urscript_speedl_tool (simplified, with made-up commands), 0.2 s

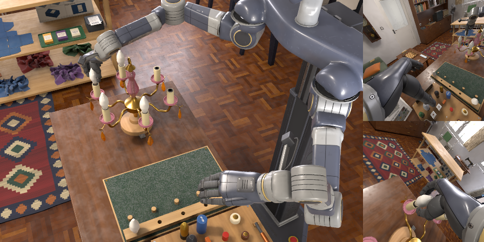R -344 970 1193, -3 100 1, -71 -3 70, 38, tips 14 20 124, 24 73 125, 6 73 126, -10 41 58, -22 40 53. L 112 785 538, -13 91 40, 98 16 -6, 96, tips 15 12 123, 21 -106 124, 4 -106 125, -13 -107 122, -28 -104 102. Base. Camera 1217, 0 72 70, 100 0 0

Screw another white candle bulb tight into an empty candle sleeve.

right: speedl(in_tool([0.000, 0.004, 0.001, -0.02, 0.02, -2.06]), a=5)
right: rq_move(154)
right: set_thumb([0.004, 0.006, 0.000])
right: set_index([0.000, 0.000, 0.000])
right: set_middle([0.000, 0.000, 0.000])
right: set_ring([0.001, -0.007, 0.020])
right: set_little([-0.005, -0.001, -0.001])
left: speedl(in_tool([0.002, -0.001, 0.000, 0.00, 0.00, 0.00]), a=5)
left: rq_move(0)
left: set_thumb([0.000, 0.000, 0.000])
left: set_index([0.000, 0.000, 0.000])
left: set_middle([0.000, 0.000, 0.000])
left: set_ring([0.000, 0.000, 0.000])
left: set_little([0.000, 0.000, 0.000])
set_base([0.000, 0.000, 0.00])
